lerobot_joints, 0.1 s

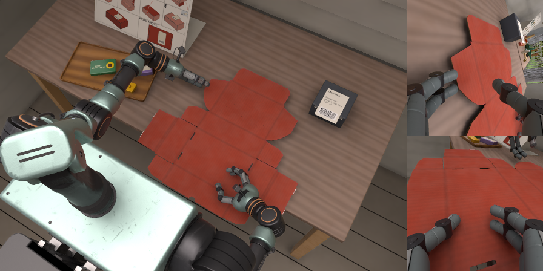R joints -23 7 102 71 -66 -14, 352 -79 800, 31 83 -46, 95 -23 22, 42, tips 0 -30 145, 12 29 147, -12 29 146. L joints 28 13 52 71 -76 60, 613 168 838, 28 -80 -53, -30 -59 74, 49, tips 0 34 145, 12 -33 147, -12 -33 146. Torso joints 751. Base. Camera 15 -281 2030, 32 26 -91, 52 -85 -6
{"right_j1.pos": -22.7, "right_j2.pos": 7.3, "right_j3.pos": 102.3, "right_j4.pos": 71.1, "right_j5.pos": -65.8, "right_j6.pos": -14.0, "right_grip.pos": 33, "right_thumb_x.pos": 0.0, "right_thumb_y.pos": -30.0, "right_thumb_z.pos": 145.1, "right_index_x.pos": 11.5, "right_index_y.pos": 29.2, "right_index_z.pos": 146.5, "right_middle_x.pos": -11.5, "right_middle_y.pos": 28.7, "right_middle_z.pos": 146.1, "left_j1.pos": 28.1, "left_j2.pos": 12.7, "left_j3.pos": 52.4, "left_j4.pos": 70.6, "left_j5.pos": -75.7, "left_j6.pos": 59.6, "left_grip.pos": 39, "left_thumb_x.pos": 0.0, "left_thumb_y.pos": 33.7, "left_thumb_z.pos": 145.3, "left_index_x.pos": 11.5, "left_index_y.pos": -32.6, "left_index_z.pos": 146.6, "left_middle_x.pos": -11.5, "left_middle_y.pos": -32.8, "left_middle_z.pos": 146.3, "t1.pos": 751.0, "forward.pos": 0.0, "left.pos": 0.0, "turn_left.pos": 0.0}

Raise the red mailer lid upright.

{"right_j1.pos": -24.6, "right_j2.pos": 7.1, "right_j3.pos": 100.3, "right_j4.pos": 75.6, "right_j5.pos": -61.3, "right_j6.pos": -26.1, "right_grip.pos": 34, "right_thumb_x.pos": 0.0, "right_thumb_y.pos": -30.5, "right_thumb_z.pos": 145.2, "right_index_x.pos": 11.5, "right_index_y.pos": 29.4, "right_index_z.pos": 146.2, "right_middle_x.pos": -11.5, "right_middle_y.pos": 29.3, "right_middle_z.pos": 146.3, "left_j1.pos": 29.7, "left_j2.pos": 12.3, "left_j3.pos": 49.1, "left_j4.pos": 70.4, "left_j5.pos": -74.5, "left_j6.pos": 59.1, "left_grip.pos": 39, "left_thumb_x.pos": 0.0, "left_thumb_y.pos": 34.0, "left_thumb_z.pos": 145.3, "left_index_x.pos": 11.5, "left_index_y.pos": -32.8, "left_index_z.pos": 146.7, "left_middle_x.pos": -11.5, "left_middle_y.pos": -32.4, "left_middle_z.pos": 146.3, "t1.pos": 750.3, "forward.pos": 0.0, "left.pos": 0.0, "turn_left.pos": 0.0}
